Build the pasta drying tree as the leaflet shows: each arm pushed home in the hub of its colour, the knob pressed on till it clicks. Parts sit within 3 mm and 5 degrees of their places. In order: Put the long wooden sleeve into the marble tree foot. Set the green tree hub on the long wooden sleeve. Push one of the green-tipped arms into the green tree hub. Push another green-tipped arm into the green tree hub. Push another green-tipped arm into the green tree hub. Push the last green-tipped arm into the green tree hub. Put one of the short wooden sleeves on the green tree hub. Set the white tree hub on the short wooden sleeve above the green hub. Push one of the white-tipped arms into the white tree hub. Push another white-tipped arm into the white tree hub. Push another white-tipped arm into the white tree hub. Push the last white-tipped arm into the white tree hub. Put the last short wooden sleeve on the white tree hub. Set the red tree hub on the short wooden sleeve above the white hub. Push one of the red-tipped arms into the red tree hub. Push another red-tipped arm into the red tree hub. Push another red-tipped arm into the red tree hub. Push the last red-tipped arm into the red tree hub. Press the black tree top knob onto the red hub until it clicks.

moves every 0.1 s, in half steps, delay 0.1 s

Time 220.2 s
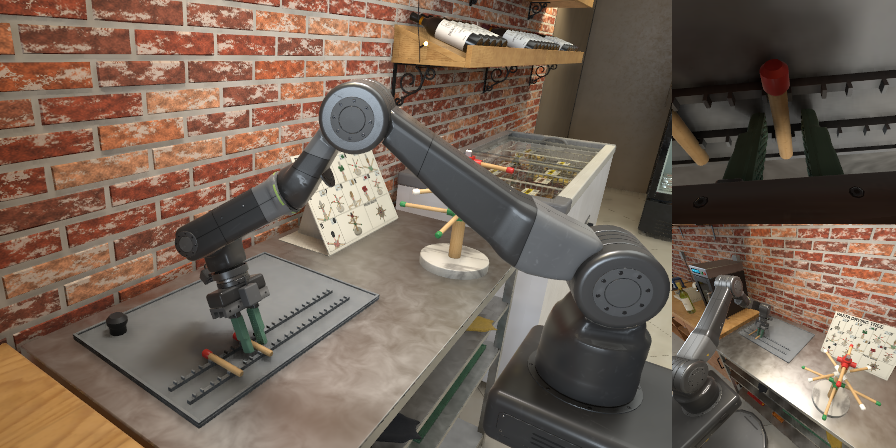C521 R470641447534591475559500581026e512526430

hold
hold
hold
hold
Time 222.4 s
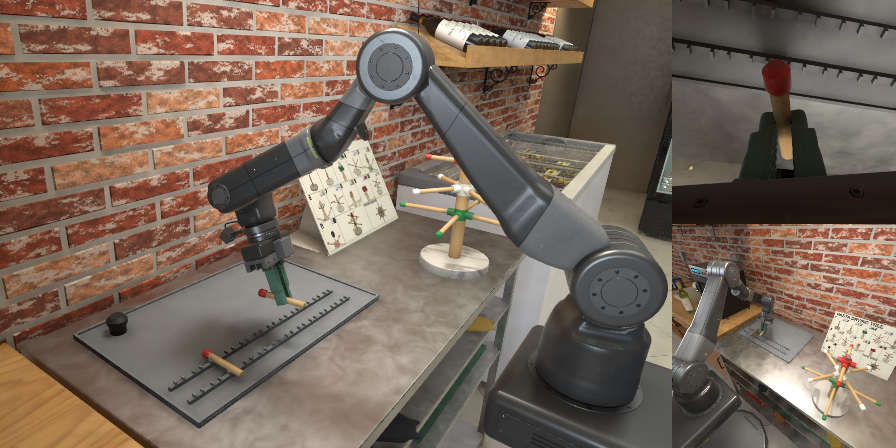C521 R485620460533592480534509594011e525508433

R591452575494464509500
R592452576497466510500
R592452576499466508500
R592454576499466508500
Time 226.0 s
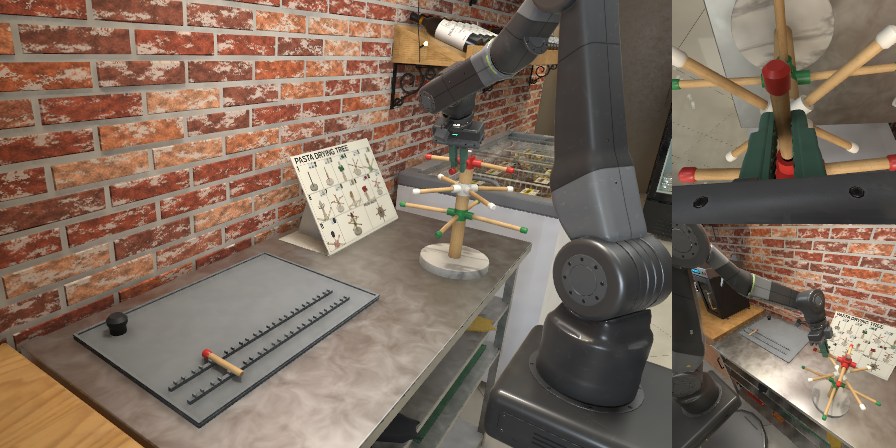C521 R582572545522591536414500551011e589476446

R508498511
R508498511
R507498510
R506498505
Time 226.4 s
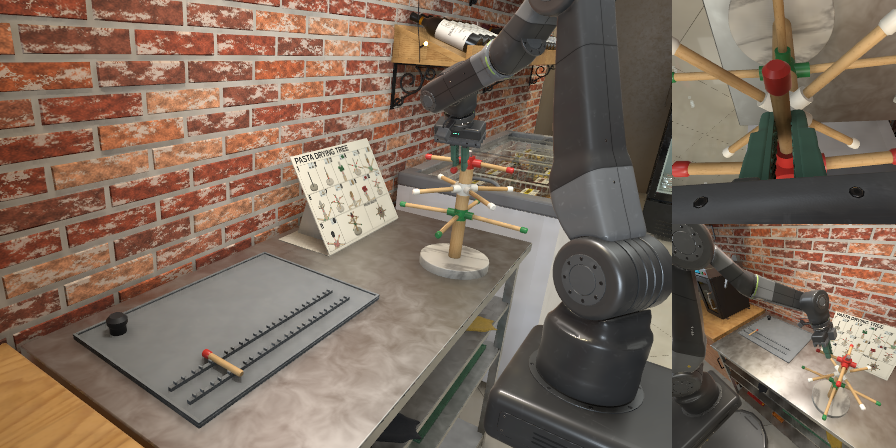C521 R583572548522591536414500551011e589476448

R504498502
hold
hold
R499498498503500500515
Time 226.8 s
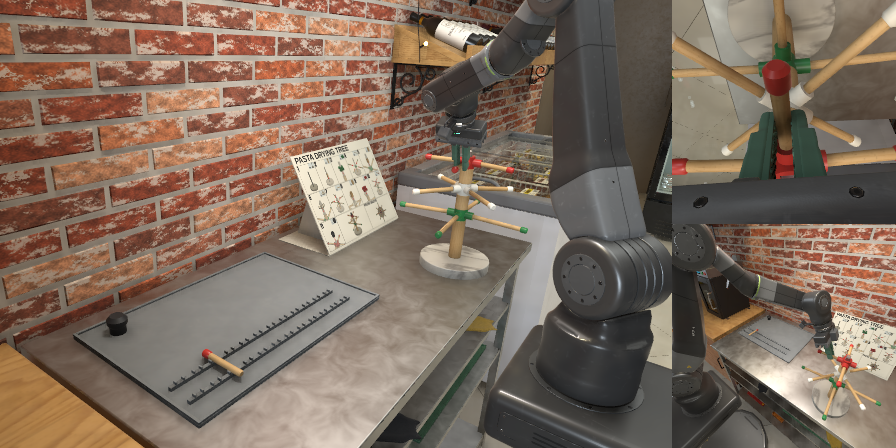C521 R584572549522591536414500551011e589476448

hold
R500498497500500500500
hold
hold
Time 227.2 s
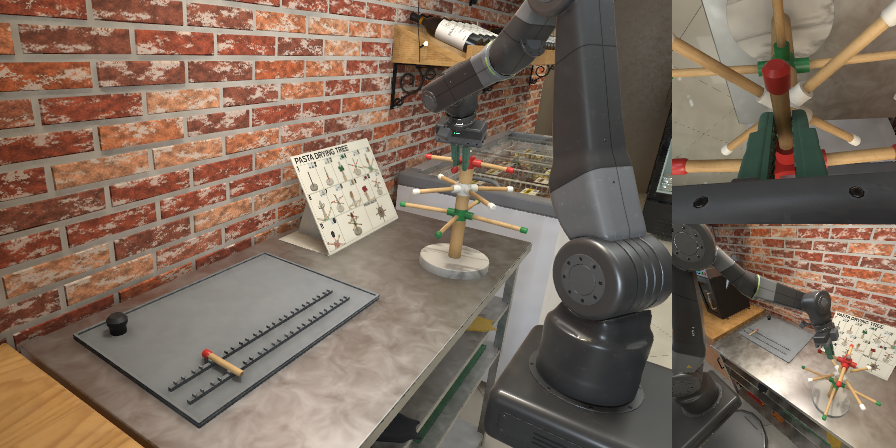C521 R584572549522591536414500551023e589476448

hold
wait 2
R496482491
R493466483
R488458477500502497500
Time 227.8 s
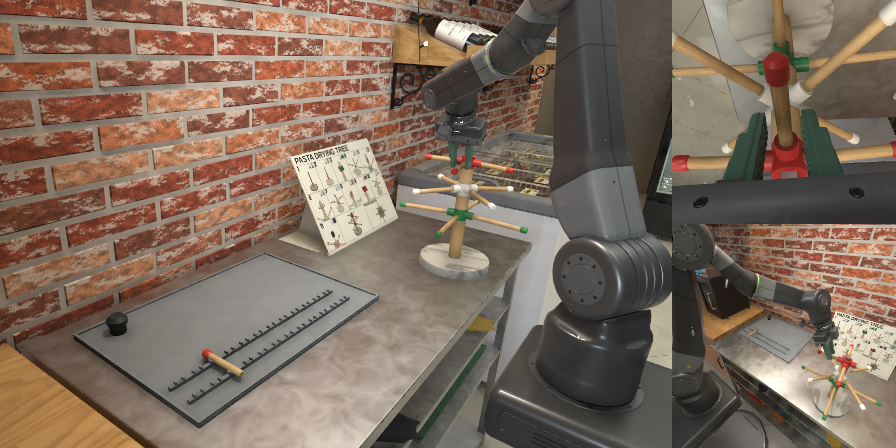C521 R583569547522591536414500551026e589475446

R483464470499506496500
R467472455496514495500
R448482439494520495500
R429500423493526497500
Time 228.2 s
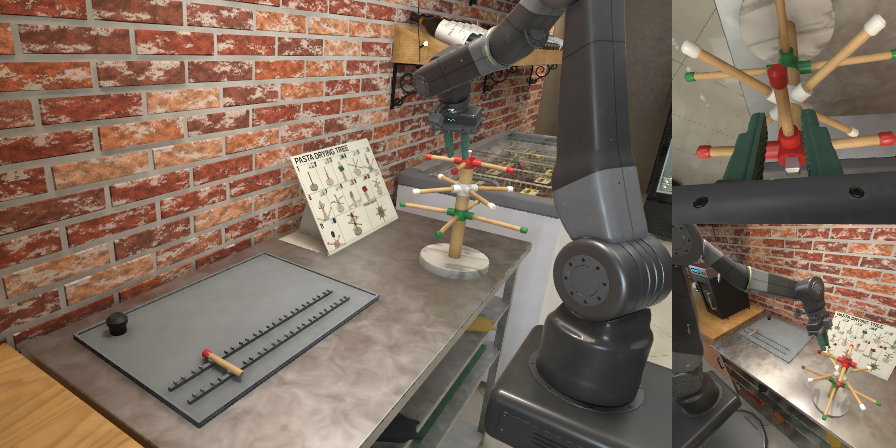C521 R578563540527590533418503557026e589474441

R418518414491530501500
R411532411491530504500
R411542414491530504500
R412548416491530504500
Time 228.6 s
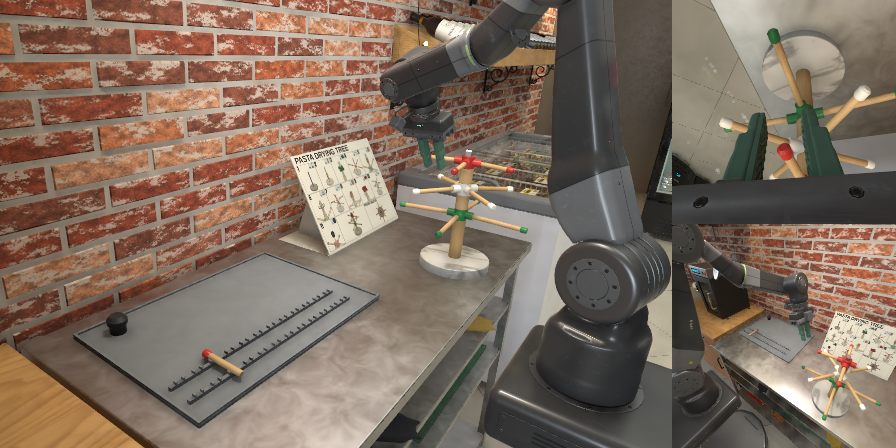C521 R560568523532592522432506573026e583474437

R413550417491530504500
R413550417492530503500
R411552419494530505500
R411552419495530504500
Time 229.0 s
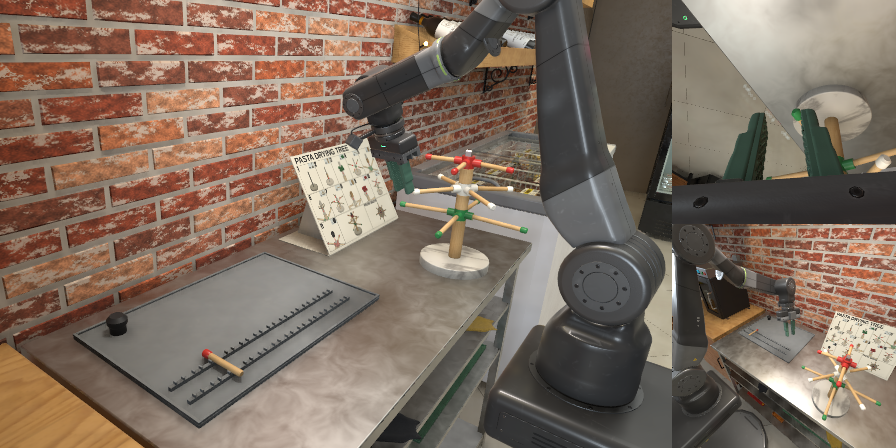C521 R541578505534594510449509586026e573477437

R412552420496530501500
R414552419497530500500
R412552420498530501500
R412552420498530501500
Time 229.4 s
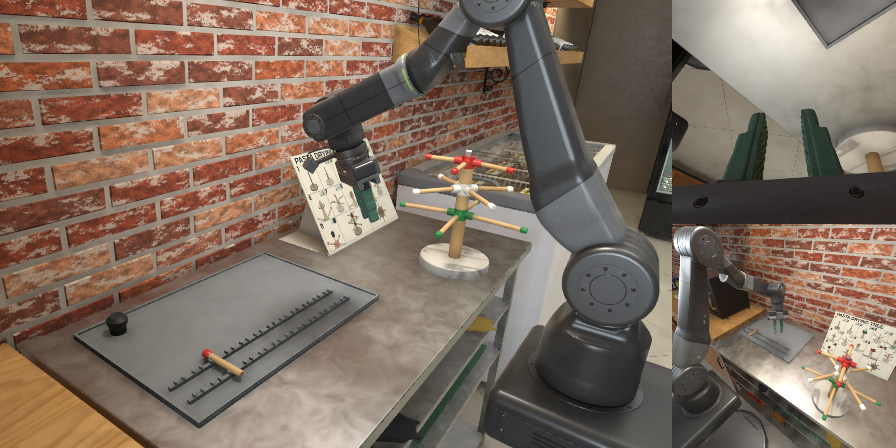C521 R522589488535594501469511594026e560482436

R415552421500530500500
R414552422502530499500
R412552420503532500500
R412554420504534502500
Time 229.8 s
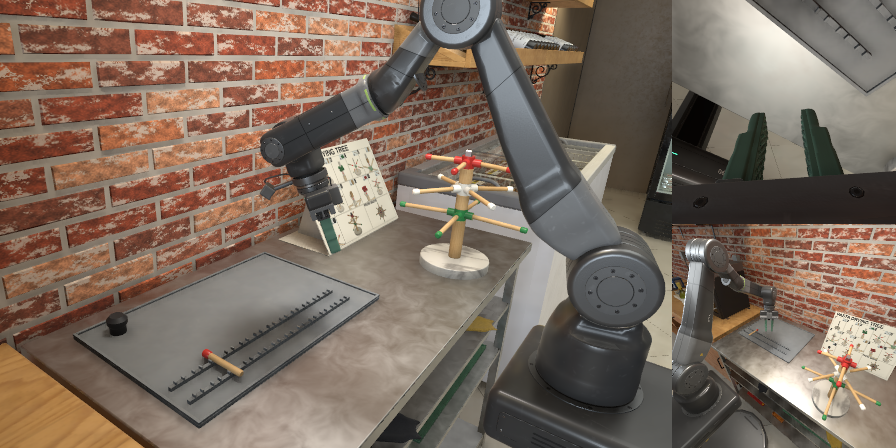C521 R504600471535593494491510599026e546489433

R414554422504534502500
R415554423504534502500
R413554425504534502500
R412554423504536502500
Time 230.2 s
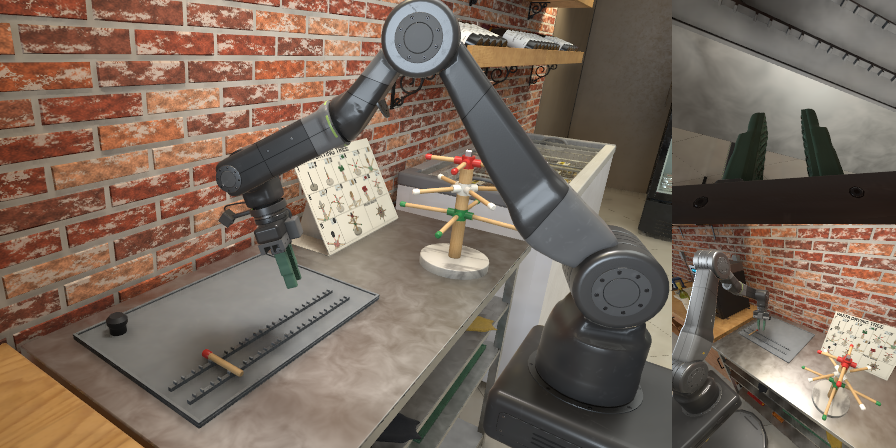C521 R483613453533594489518505598026e529501426

R415556423504538502500
R421554429505538504500
R430552437504536502500
R444546450503534500500
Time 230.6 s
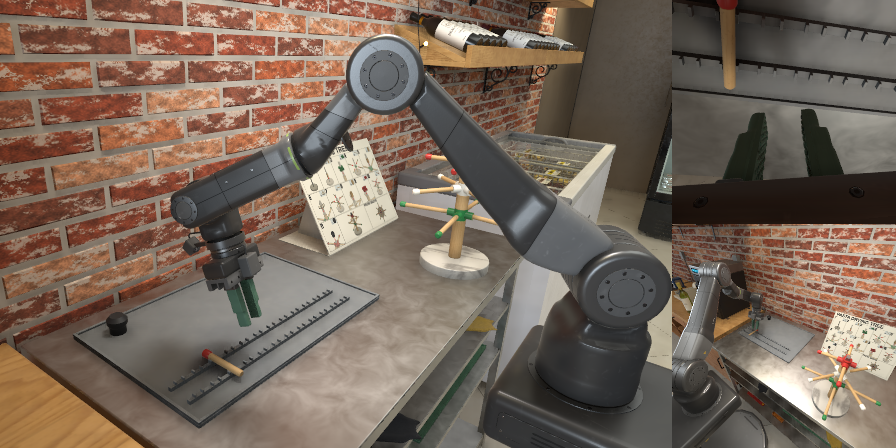C521 R467623439529594485541502591026e520510422

R459538463503528500500
R474526477501520502500
R486516488500514500500
hold
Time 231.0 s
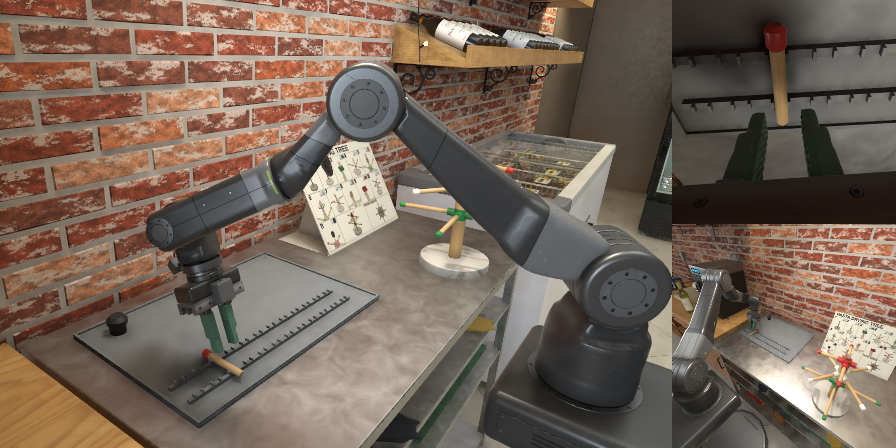C521 R459631432527595481557500582026e514519418

hold
R503498500
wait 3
R504498502
R505498504
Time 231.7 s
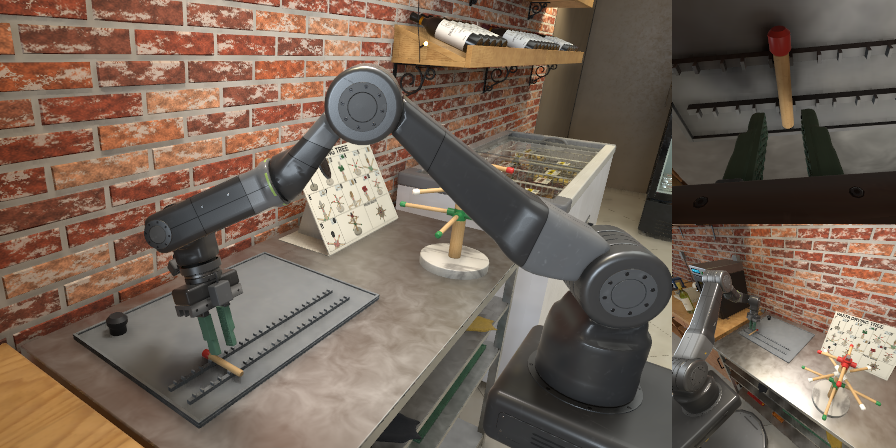C521 R459631431527594481559500581026e514520418

hold
hold
hold
R503518500
R504538502
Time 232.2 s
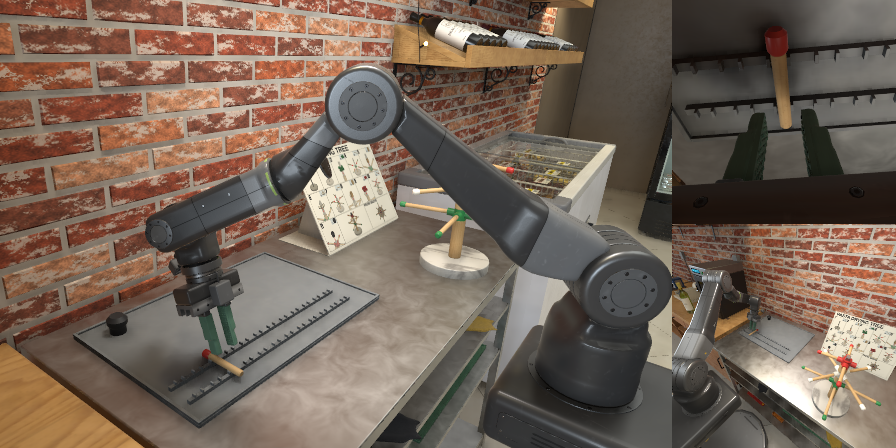C521 R459633432527594481559500581026e513521419

R503548500
R503540500
R503524500
R503506500501500502500
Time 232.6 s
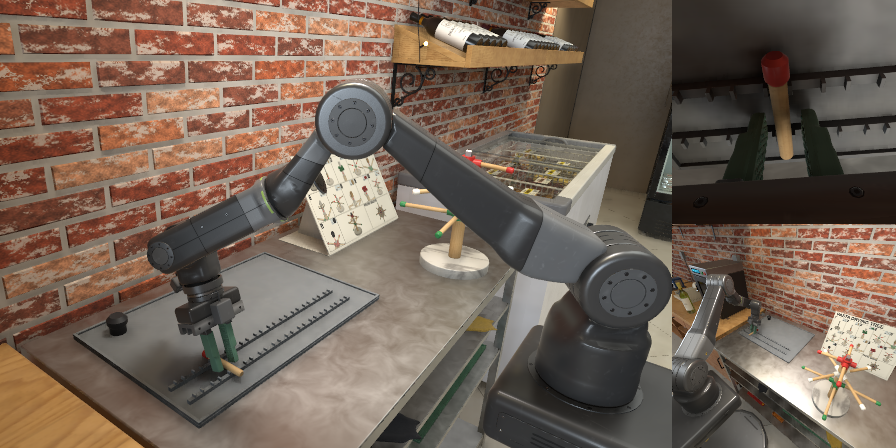C521 R459641432527594481559500581026e511525419

R503498500
R503496500500500500474
hold
hold
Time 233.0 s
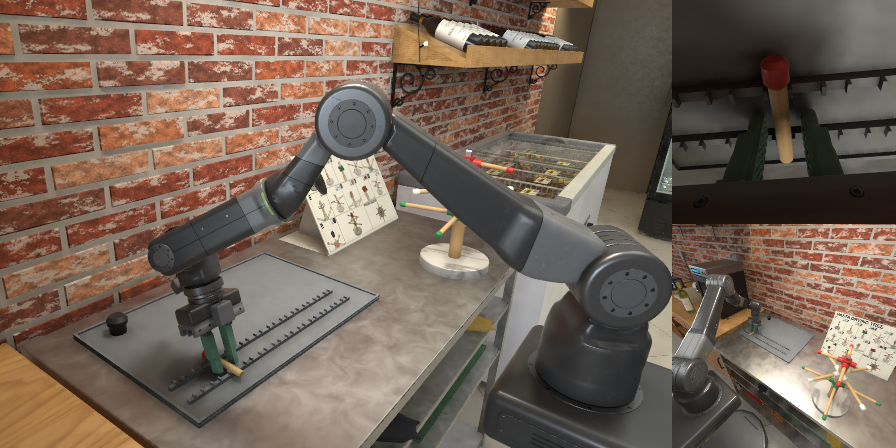C521 R459641432527594481559500581026e510525419

hold
hold
hold
R503496500
R503486500
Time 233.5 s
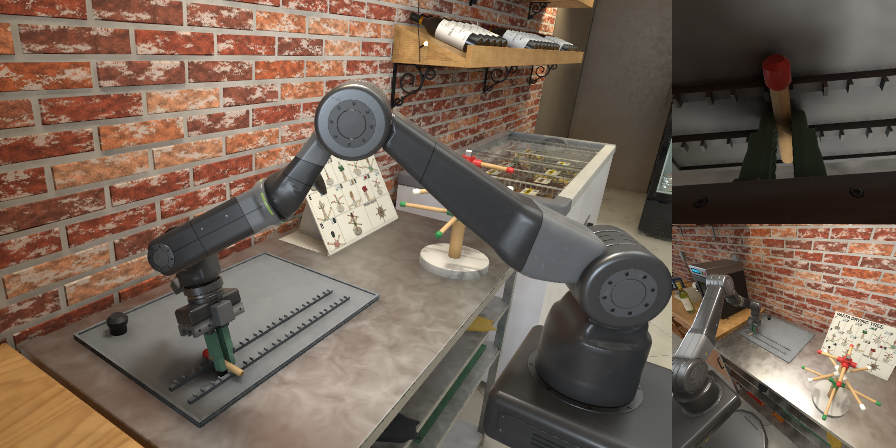C521 R459641432527594481559500581011e510525419

R503472500
R503460500
R503456500
R503466500
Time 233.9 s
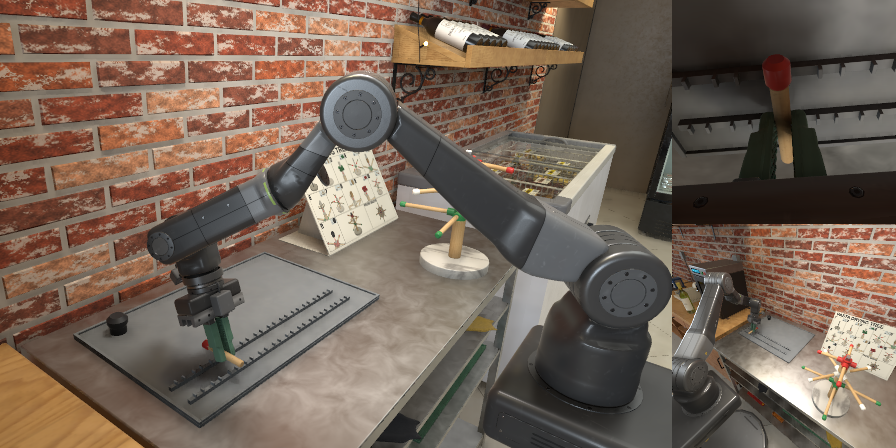C521 R459635432526595481559500581011e512522419

R502478499
R502488499
hold
hold
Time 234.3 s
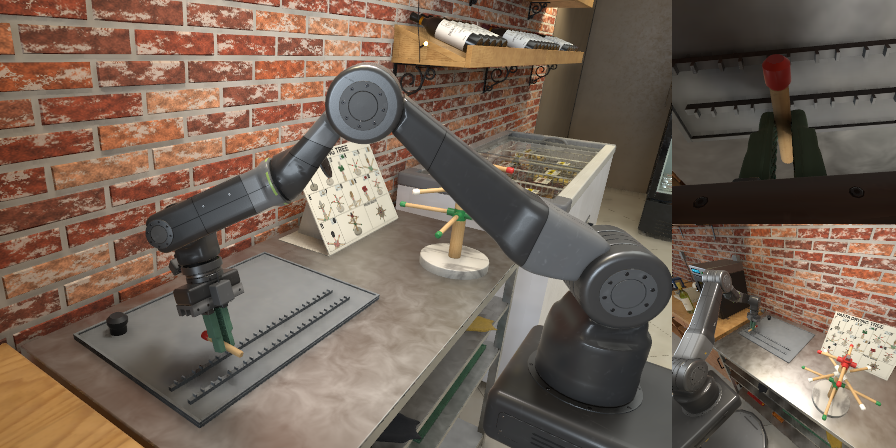C521 R459631432527594481559500581011e514519418

hold
R514488512496504498500
R526474526494510495500
R545456544490516490500
R558446559487520485500
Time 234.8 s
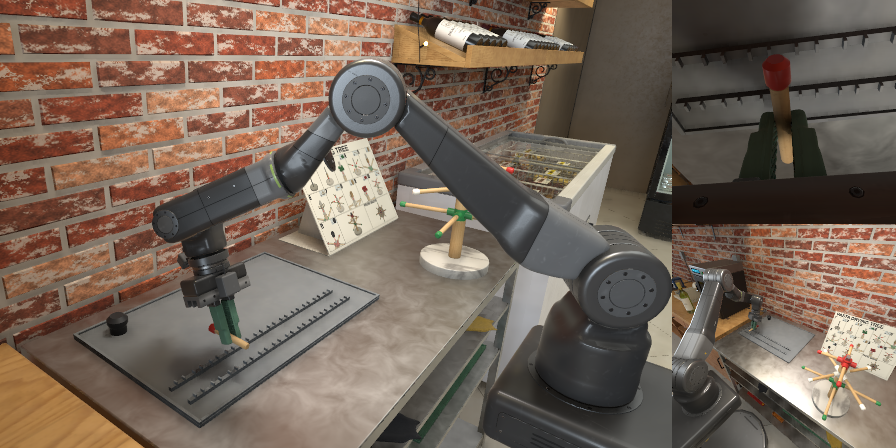C521 R462628435528593477562501578011e515518421

R570440573484522485500
R578440580484524485500
R582442582484524485500
R580444583483524487500
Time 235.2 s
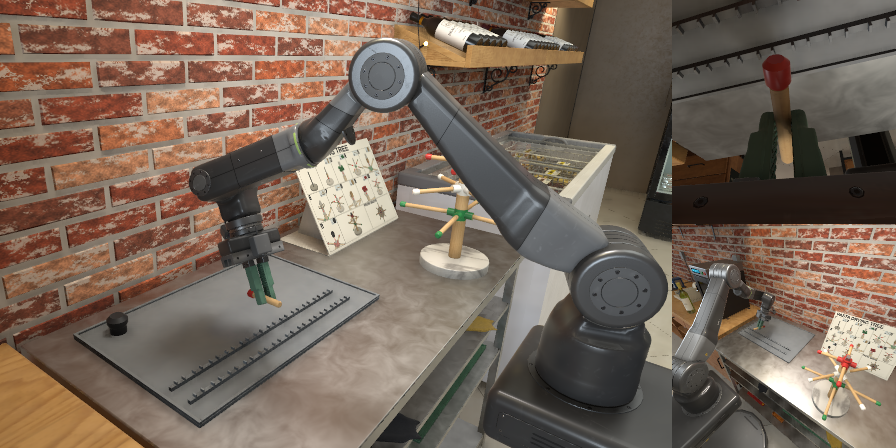C521 R477615451533586461575501566011e523511433

R581446584485526489500
R581446584486526491500
R578446584487526492500
R577448585489526495500
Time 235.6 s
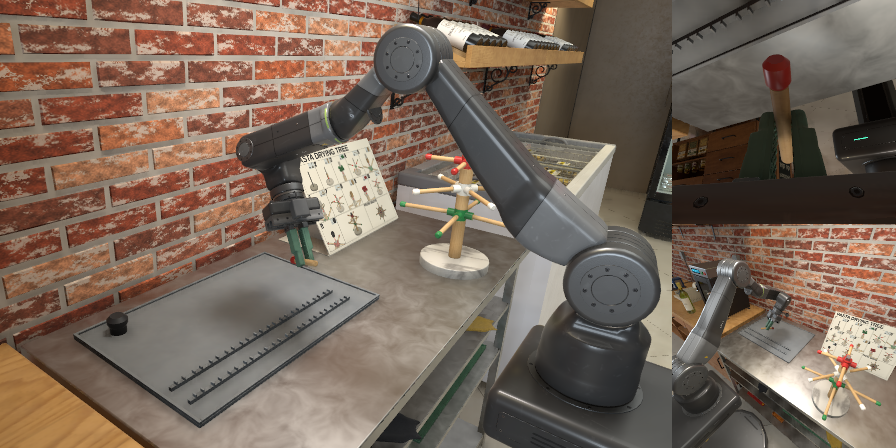C521 R494604469530578446587502550011e533506448

R577448585489526498500
R577448585490526500500
R575450586492526503500
R575450586495526506500
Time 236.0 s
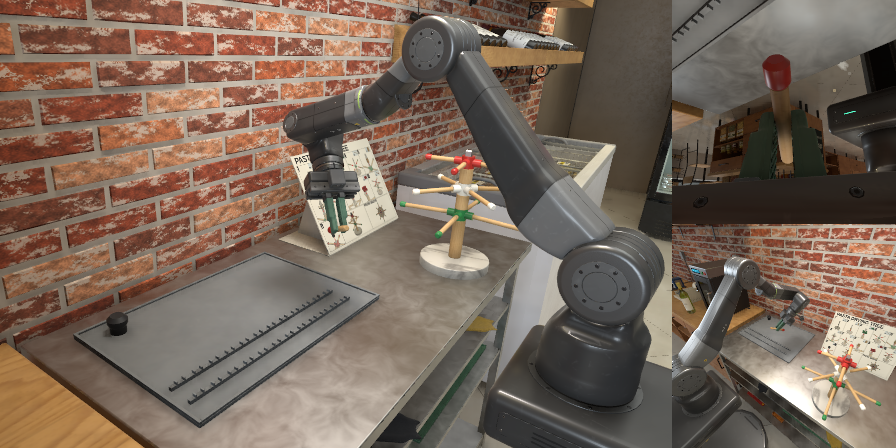C521 R512592491516573434596505529011e549501463

R575450586499528508500
R575452586501528509500
R573454588505530511500
R572454589512532513500
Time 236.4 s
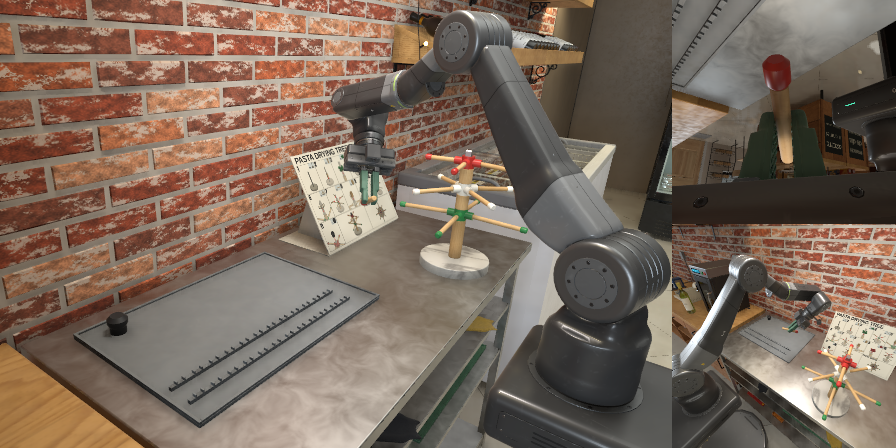C521 R526583507499574432599511511011e560499469

R573456590516532515500
R571454592520534518500
R573456593523536518500
R574456595526536518500
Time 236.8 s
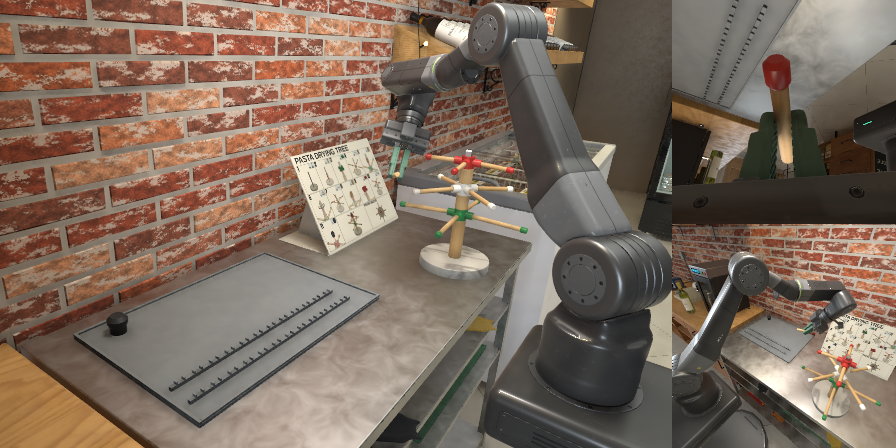C521 R542573528474580445596524488011e576495474

R574458595526538516500
R575460596526538516500
R578464597525540514500
R582470596522540514500
